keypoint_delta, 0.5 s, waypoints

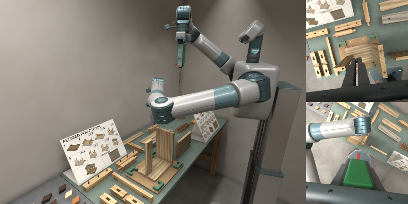R 156 97 1003, -1 100 -1, 30 1 95, 42. L 4 476 1045, -11 99 0, 65 8 76, 6. Base. Camera 823, 0 31 95, 100 -1 0

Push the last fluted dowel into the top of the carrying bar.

R500499499503500511497500491 L471509415521499494532503502 B500500500
